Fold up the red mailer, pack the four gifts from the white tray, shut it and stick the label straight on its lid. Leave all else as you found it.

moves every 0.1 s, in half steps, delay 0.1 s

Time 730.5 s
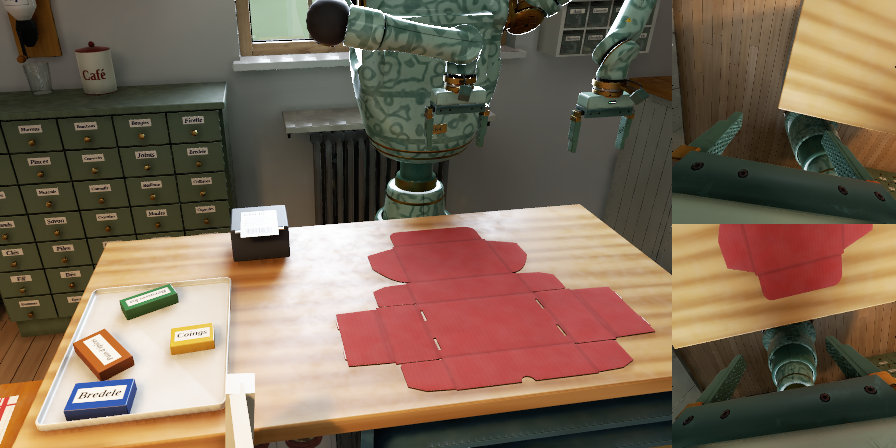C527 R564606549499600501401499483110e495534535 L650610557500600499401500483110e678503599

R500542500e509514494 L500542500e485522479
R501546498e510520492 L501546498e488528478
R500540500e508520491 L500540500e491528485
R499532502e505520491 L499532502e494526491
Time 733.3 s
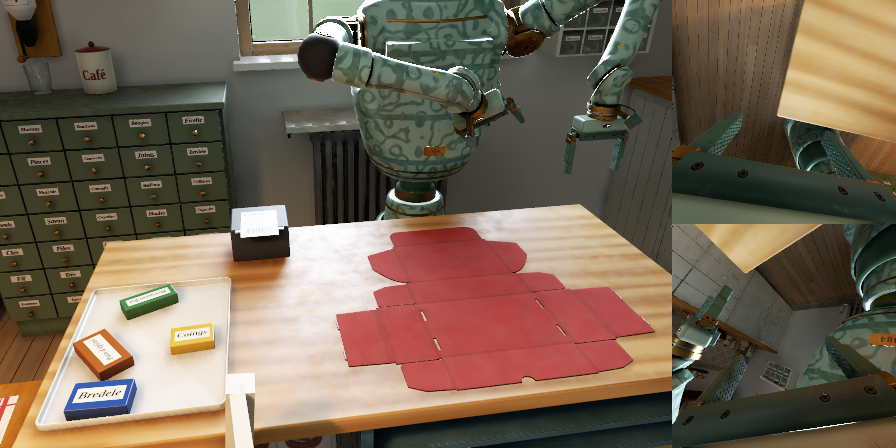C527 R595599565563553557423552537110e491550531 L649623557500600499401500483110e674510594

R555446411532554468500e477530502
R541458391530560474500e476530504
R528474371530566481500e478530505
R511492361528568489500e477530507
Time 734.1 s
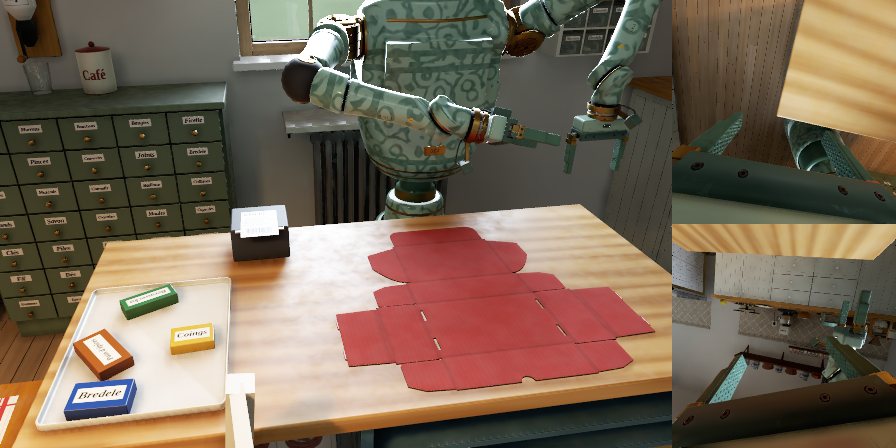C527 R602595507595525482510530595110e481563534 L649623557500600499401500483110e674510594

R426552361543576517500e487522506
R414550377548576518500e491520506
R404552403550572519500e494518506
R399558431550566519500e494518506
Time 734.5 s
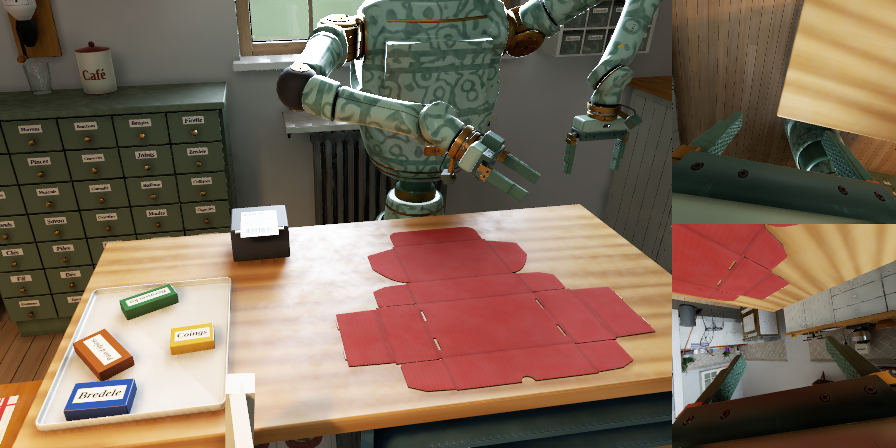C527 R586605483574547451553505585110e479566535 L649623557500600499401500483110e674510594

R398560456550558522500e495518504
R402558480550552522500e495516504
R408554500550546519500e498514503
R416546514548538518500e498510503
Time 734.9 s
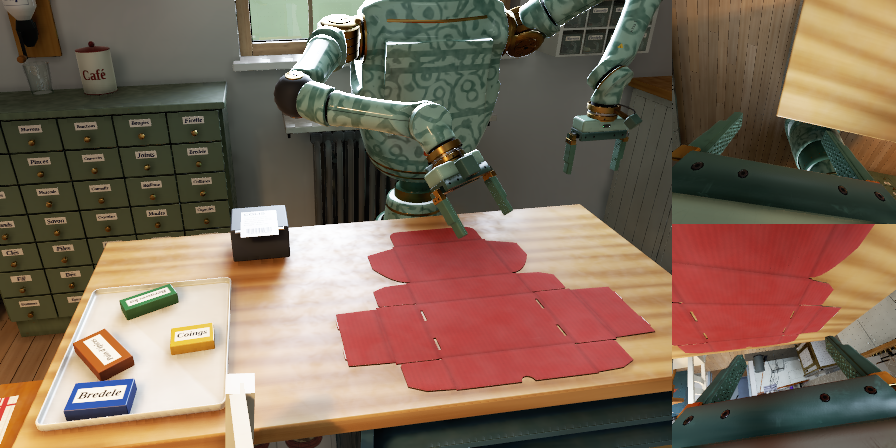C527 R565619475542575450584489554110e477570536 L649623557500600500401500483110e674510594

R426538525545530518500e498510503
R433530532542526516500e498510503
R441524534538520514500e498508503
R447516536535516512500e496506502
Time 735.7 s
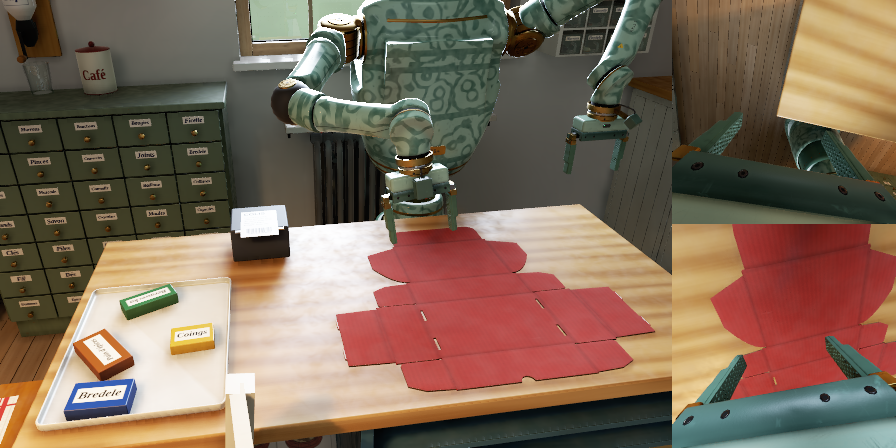C527 R539629488513599493598488518110e475575538 L649623557500600500401500483110e674510594

R481500519516504505500
R487500513510502504500
R493500507506500501500
R497498505
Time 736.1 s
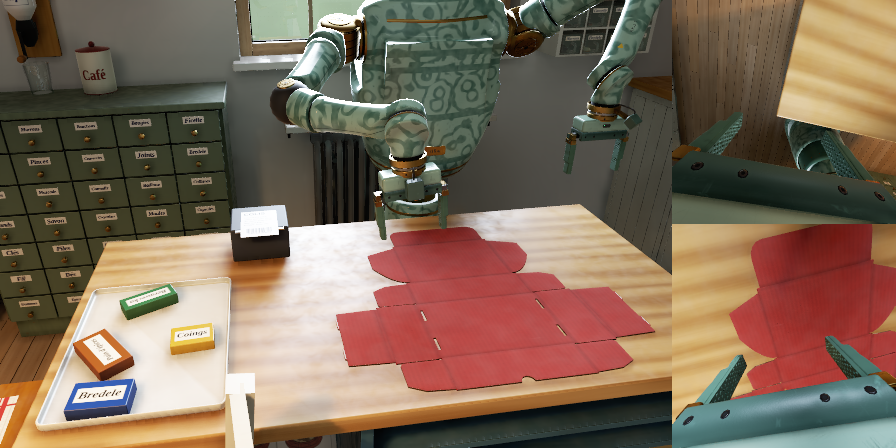C527 R536629491511599501598489516110e474575538 L649623557500600500401500483110e674510594

R499498502
hold
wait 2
L503498499500498500500
L510494495497496501500
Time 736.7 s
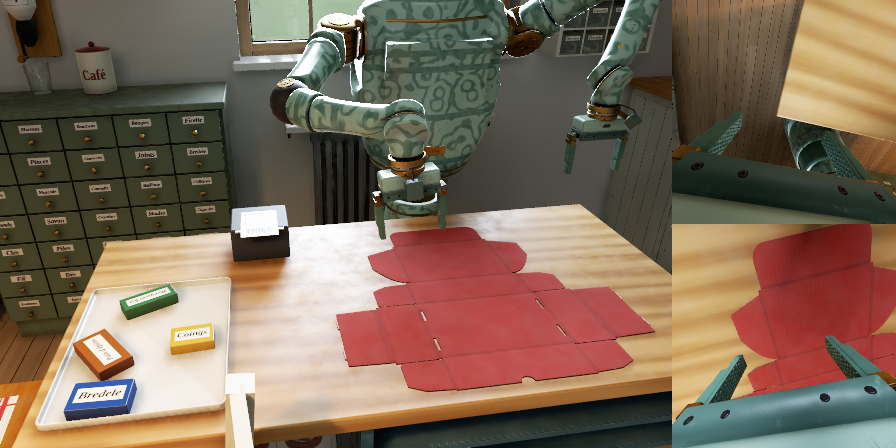C527 R536629492511599502598489516110e474574538 L649623557500600500401500483110e674510594

L520490491494492501500
L528486489492486502500
L537484485489480503500e528508543
L545482483486476503500e536514555
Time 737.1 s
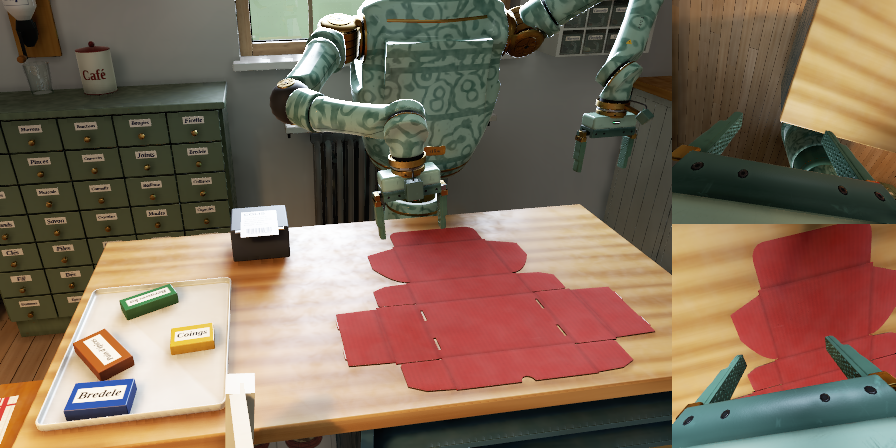C527 R536629492511599502598489516110e474574538 L655621555499600494403498475110e676510598

L551482482485474505500e535518557
L555482482483472508500e537524565
Re503506502 L556484485482468510500e538536572
L555490487483466513500e539548574
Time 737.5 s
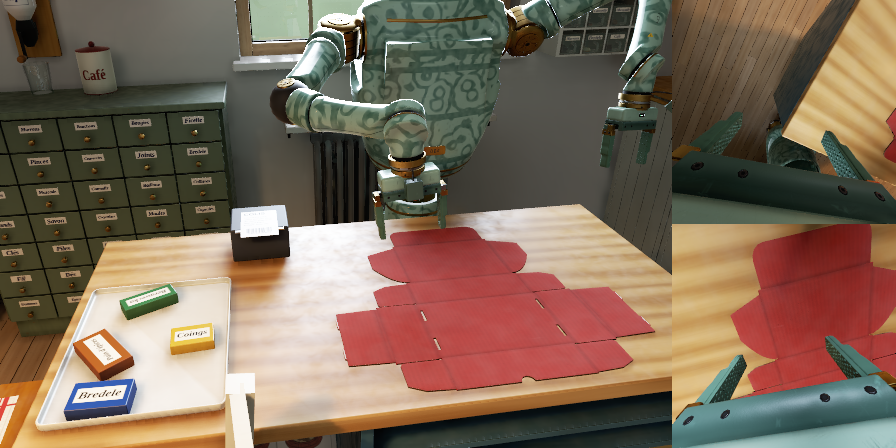C527 R536629492511599502598489516110e474574538 L667617551496598482411488456110e685515611

L550496488482466517500e538562572
L543504487483466520500e533572568
L533514485484468523500e530590558
L515524479483470527500e524604548
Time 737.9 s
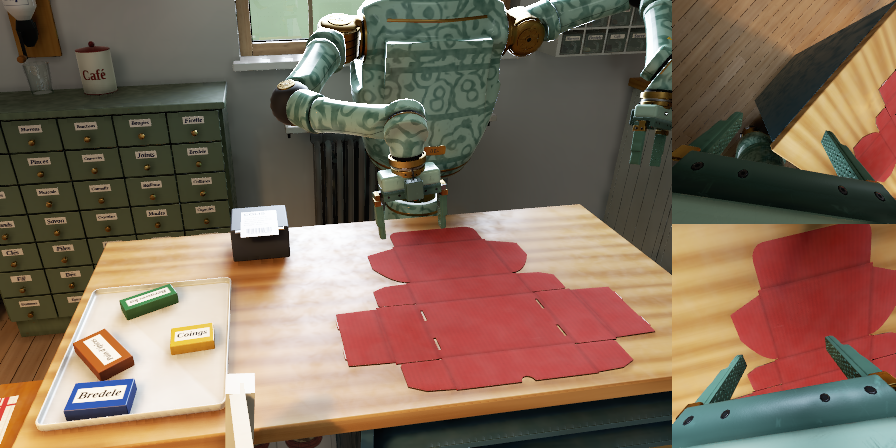C527 R536629492511599502598489516110e475575538 L678617548489594467429469437110e693528627

L497532470486474531500e516612531
L477538460487480532500e509620512
L457540448489486533500e499626494
L437540438490492531500e489624472
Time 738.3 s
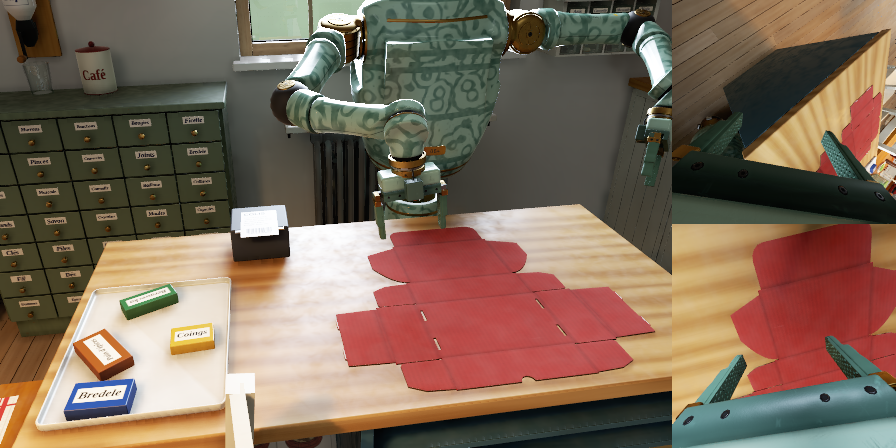C527 R536629492511599502598489516110e475575538 L676625541474585454451448430110e697553635

L412534425491500530500e479618447
L390524416492508528500e468606426
L368512409492514528500e457594410
L353498411493520524500e448578397
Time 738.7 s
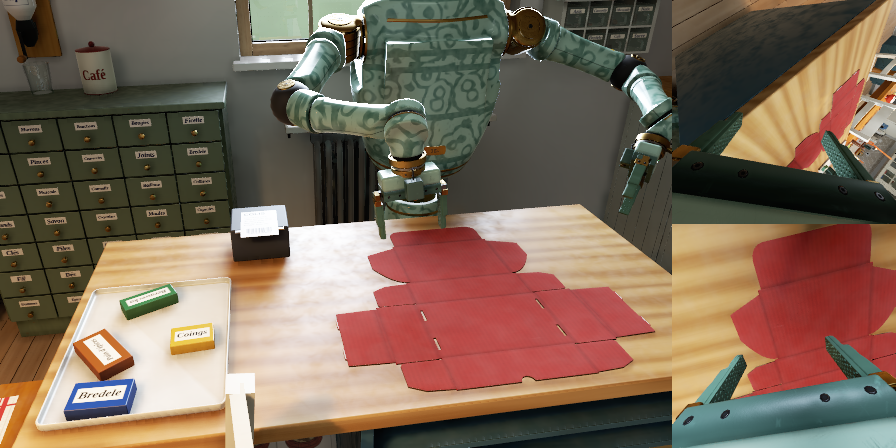C527 R536629492511599501598489516110e475575538 L651632521451572451465432435110e689585618

L348498423499524513500e440560388
L351514444508532502500e431542383
L363528463515538491500
L370526474516538482500
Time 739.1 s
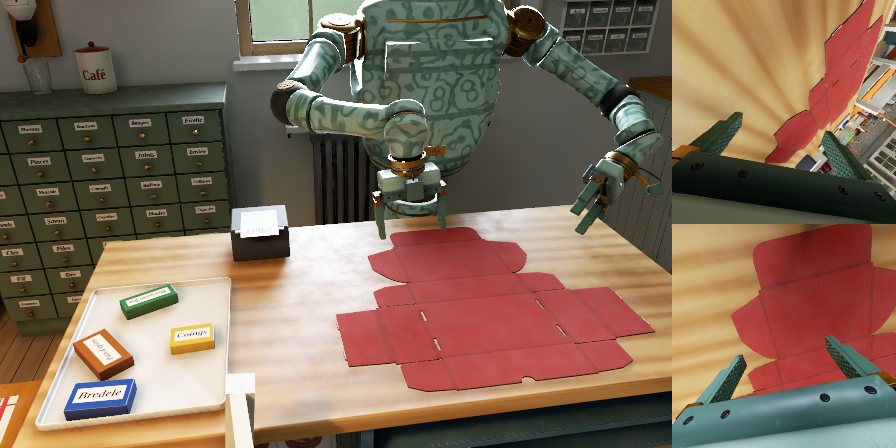C527 R536629492511599502598489516110e475575538 L618636507439573469452435441110e674595592

L379514482513538475500
L395504487508538472500
L409496488506538468500
L424490491502534466500
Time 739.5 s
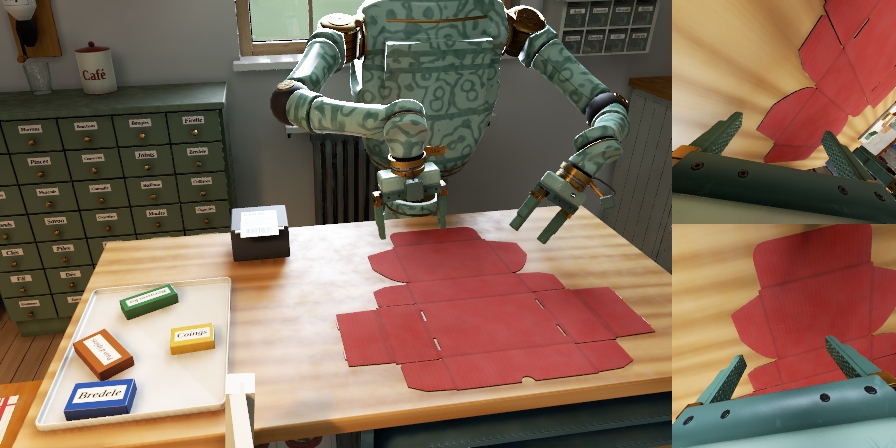C527 R536629492511599502598489516110e475575538 L594638503450586493425452455110e655591571

L438484490498530466500
L450480490497526467500
L461478490496522469500
L471476489495518471500
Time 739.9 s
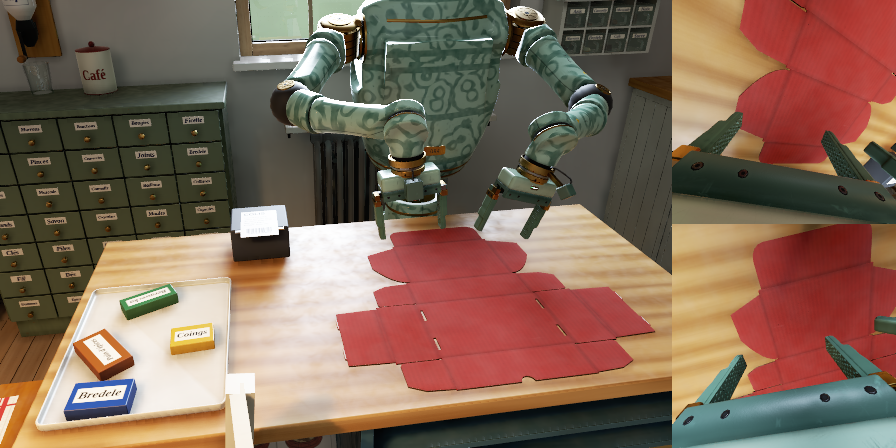C527 R536629492511599502598489516110e475575538 L583634501469595500409470471110e643584561

L477478491495516474500e453460473
L484482492495512481500e462466481
L489484495497508486500e472478488
L494488499496504491500
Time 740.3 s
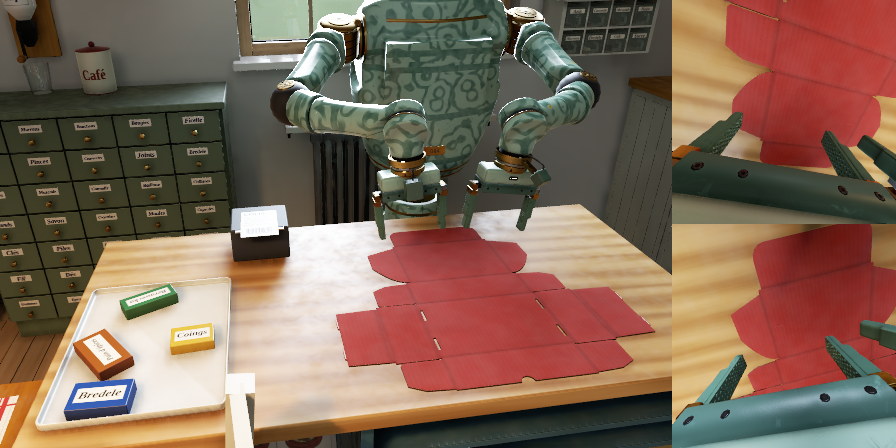C527 R536629491511599502598489516110e475575538 L578630498487599499402487483110e632576555

L496494500498502496500
hold
hold
L502500501
hold
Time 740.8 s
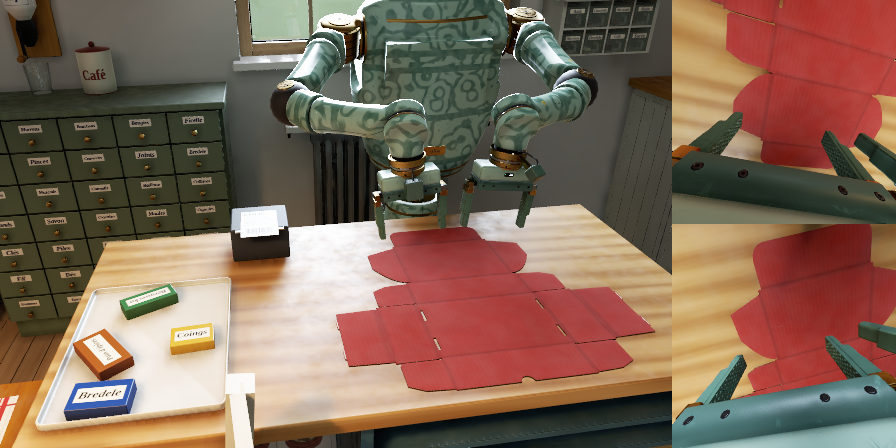C527 R536629492511599502598489516110e475575538 L578629498489599498402489484110e630575554

R499500502500500500485 L502500501500500500485
R501504503 L501502503
R501508503500500500465 L501506503500500500468
R500512504 L503512502
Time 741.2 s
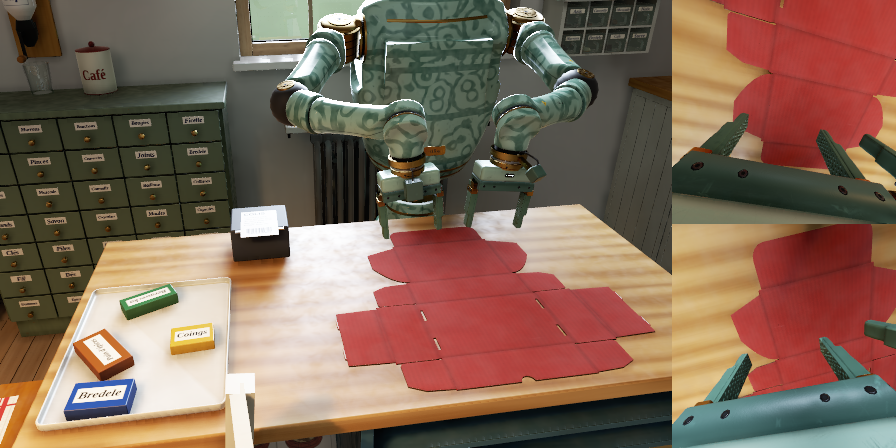C527 R536630492511599502598489516095e475575538 L578629498489599498402489484095e630575554

R500516504500500500467 L503516502501500498467
R501520506 L502520504
R500524504499500502471 L502524504500500500471
R500530504 L505528503
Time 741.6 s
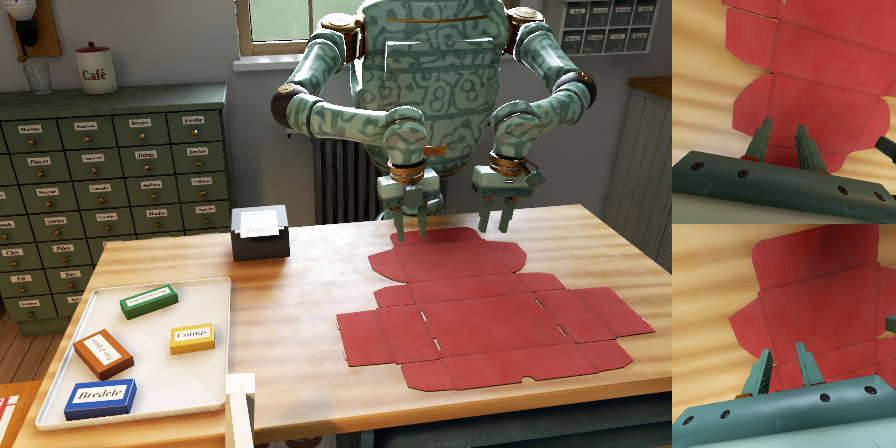C527 R536634493510599502598489516020e475578539 L578634499490600499402490484020e630577555

R500542504500500500495 L503538502500500500495
R500556504 L501554503
R499554502 L499554502
R500536500 L499536502
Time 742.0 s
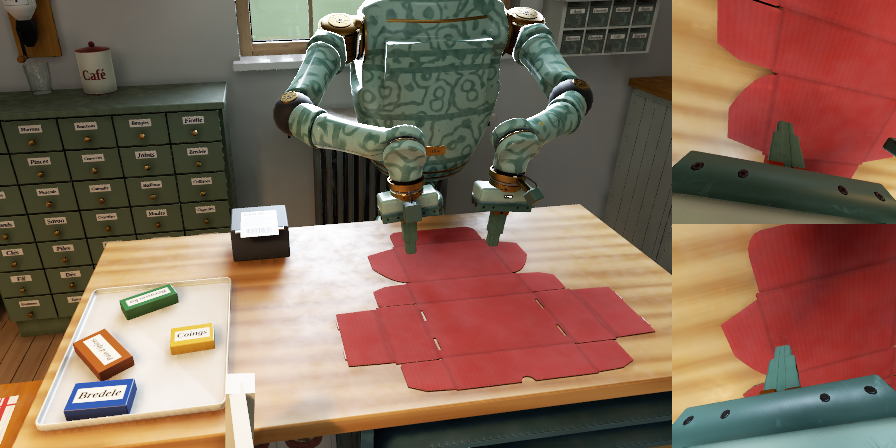C527 R536643493510599502598490516000e476582540 L579642499490600499402490484000e629581556

R502518501 L500516500
hold
L499500502
hold
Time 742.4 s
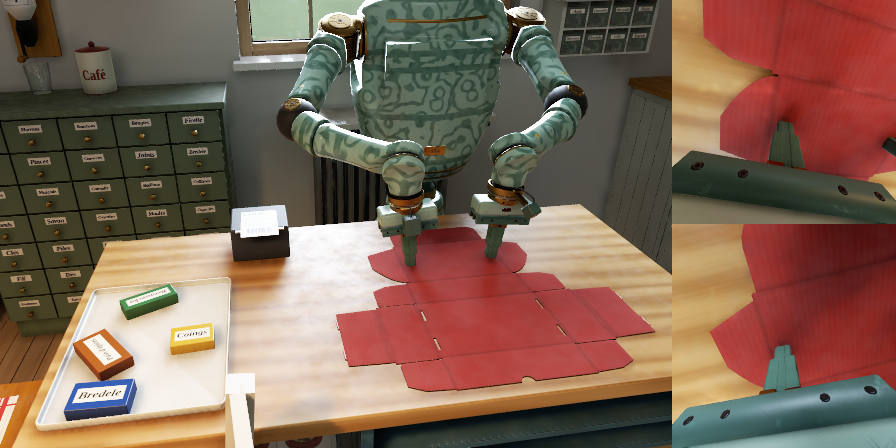C527 R536649493510599502598490516000e477585541 L579648499490600499402490484000e627584557

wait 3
R499498502
hold
hold
R500502500 L500502500
R500506500 L500506500
R500506500
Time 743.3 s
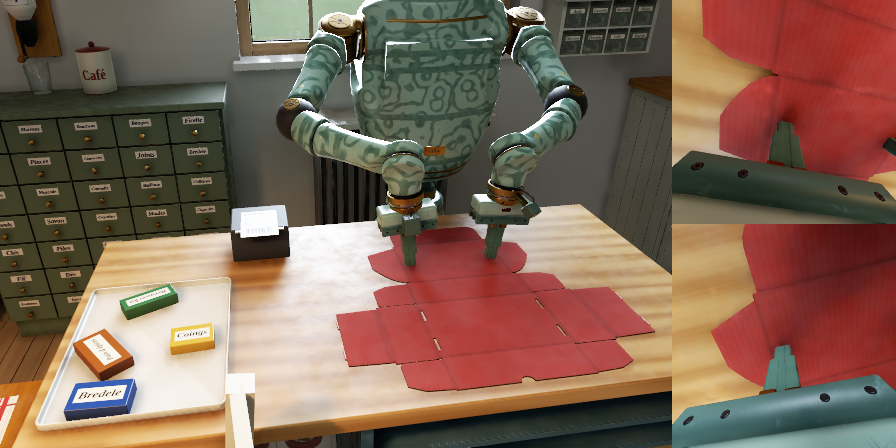C527 R536649493510599502598490516000e477585541 L579648499490600499402490484000e627584557

L499504502
hold
hold
R504504512 L505504510
R510506525 L511506523
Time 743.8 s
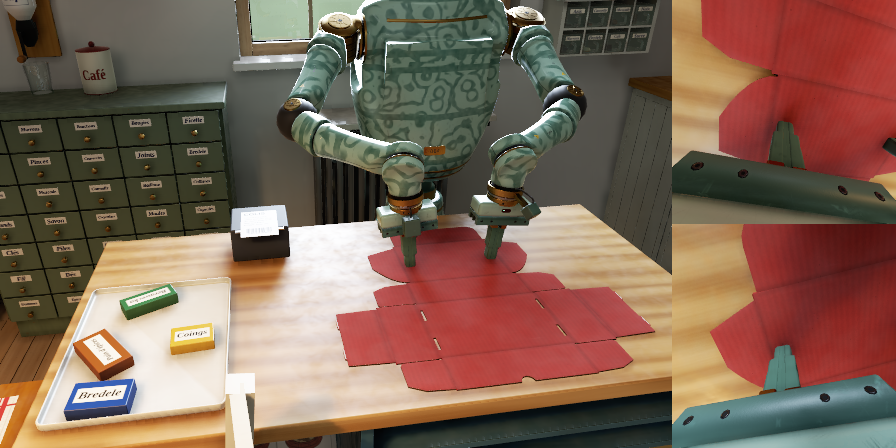C527 R536649494510599501598490516000e477585541 L579648500490599498402490484000e628584557

R519506545 L520508543
R525506562 L526508561502500501500
R532506578 L533508577
R536508586 L537508589
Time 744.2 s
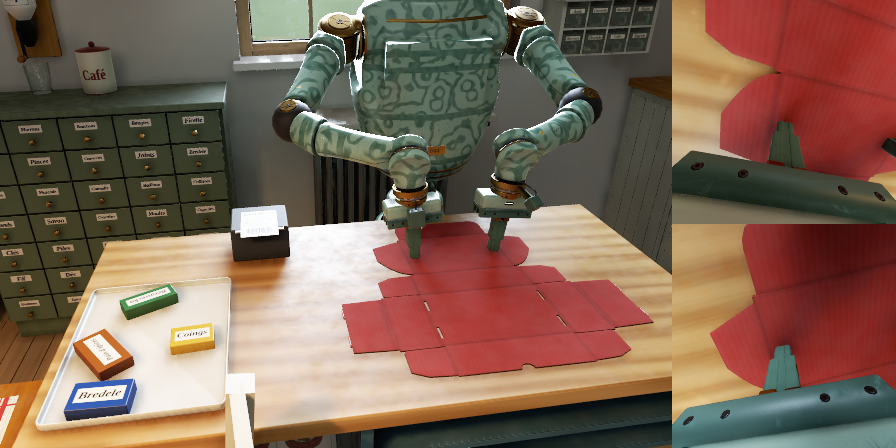C527 R540649503510600501598490516000e474586543 L583648509489599498402489484000e637586560

R538508591 L538508594
R536508590 L536510590
R533508584 L534508582
R529508572 L529508572
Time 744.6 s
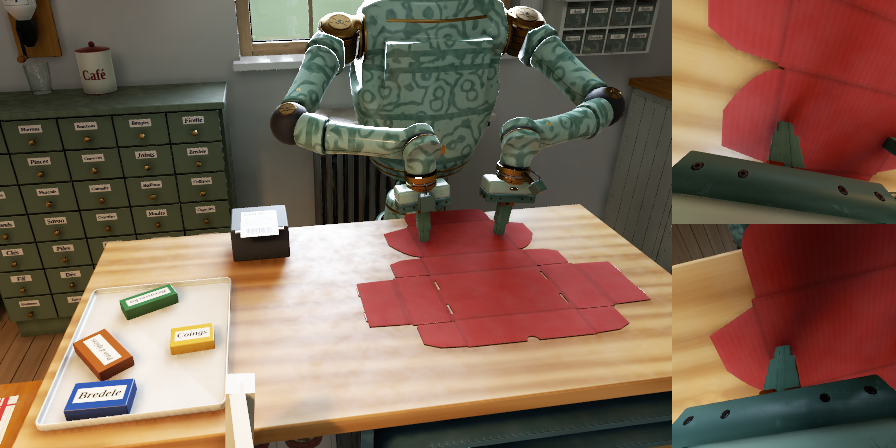C527 R547649521510600500598490516000e473588544 L591648527490599498402490484000e654588568

R522508556 L520510555
R515508537 L513508536
R508508521 L508508521
L504508509
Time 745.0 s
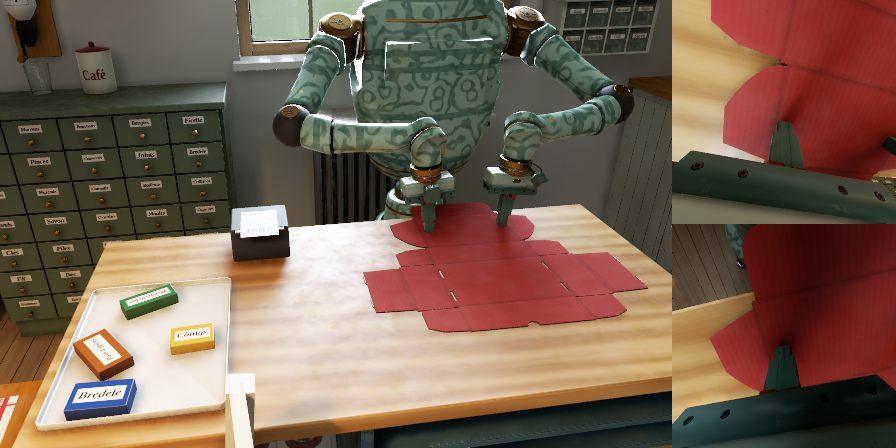C527 R551649531510600501598490516000e474590544 L595648537490599498402490484000e662588574

hold
R501506506
R501504503503500499510 L503504502500500500510
R496492495503500499507 L510492495500500500507
R483480478502500501519 L525482482501500498512
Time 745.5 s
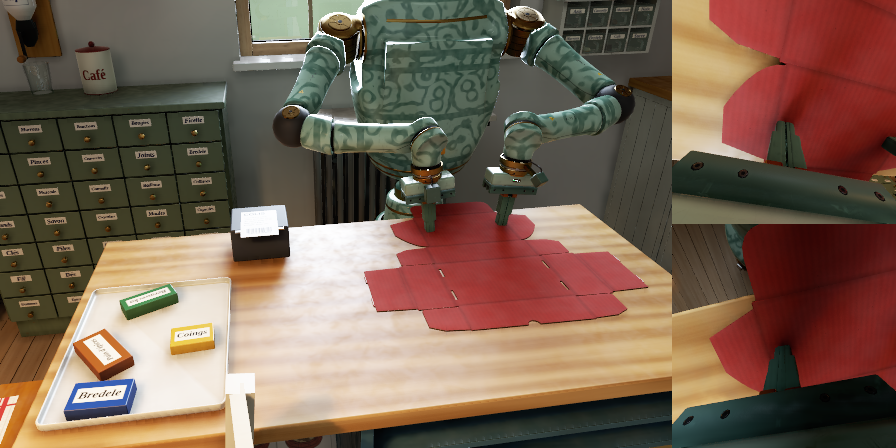C527 R551648531510599502598490516010e474589544 L595648537490599498402489484008e663588574

R468478445500500500500 L541480452
R452488418500502500521 L561490427500502500531
R444494404 L570494416
R446496405500502500511 L571496419500502500511
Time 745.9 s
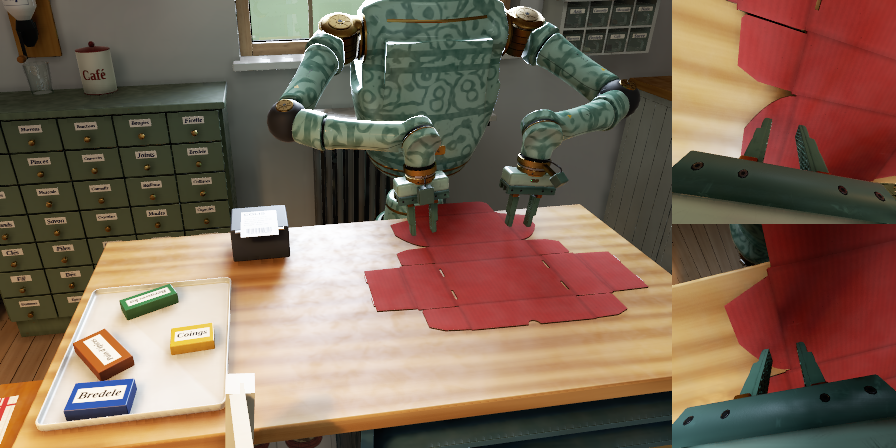C527 R544645520510599502598490515039e471586544 L604645527490599499402490485039e665585574

R452506418 L562506430
R462516436 L548516445
R479522466 L526522469
R495522490 L509522489
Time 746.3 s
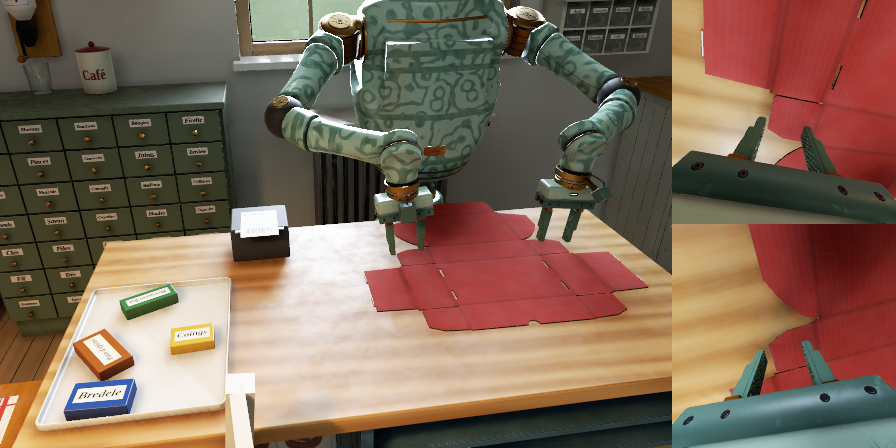C527 R533647500510599503598490514050e471585543 L618647511489599499402489485050e662584572

R500512500 L500514500
L499510502500502500500
hold
L499510502500500500500
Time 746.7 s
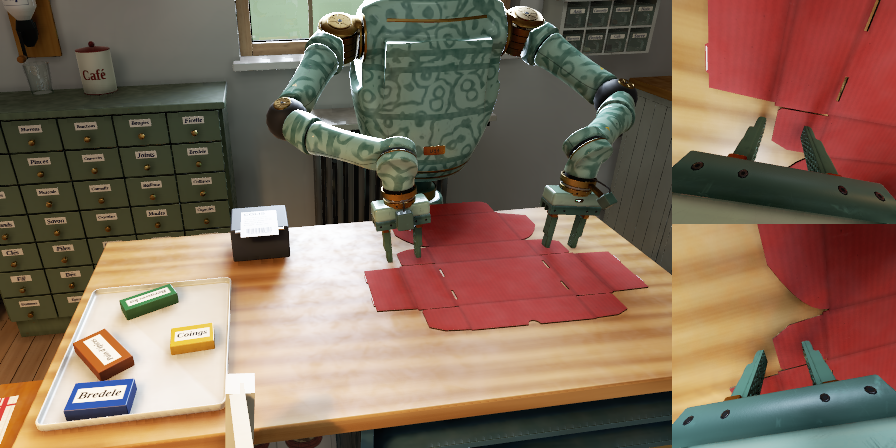C527 R533649500510599502598490514049e471586544 L619648510490599499402490486049e662584571

hold
hold
R518502504 L482504498
R534498507 L469498497
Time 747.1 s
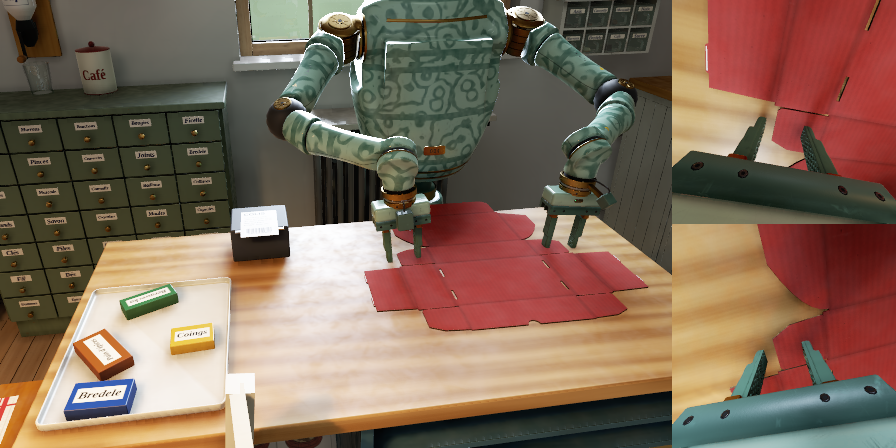C527 R533649500510600502598490514049e471586544 L619648510490600499401490486049e662584571

R530496504 L475496499
R511494502498502499500 L489494503
R509484505 L489484503
R510474506 L487474502
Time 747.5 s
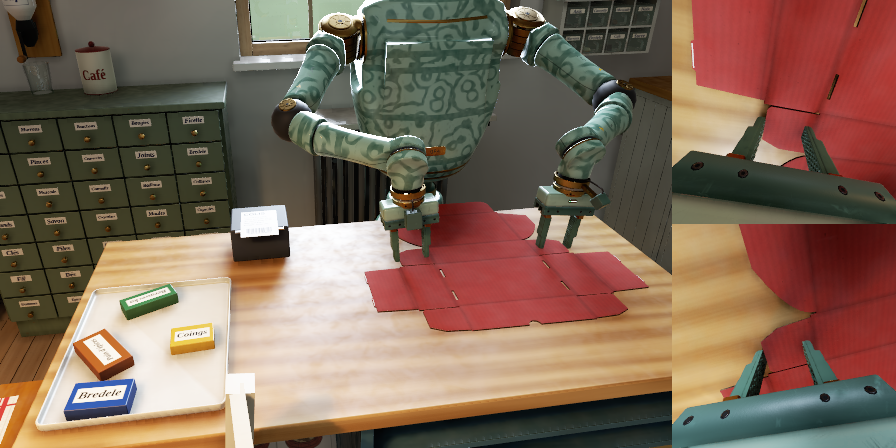C527 R537648500509600501599491514051e474586542 L615648510491600499401491486051e660584570

R516468505 L486468501
R518466504 L481466500
R523466505 L477468500
R522470506501498494500 L477472500500502504500
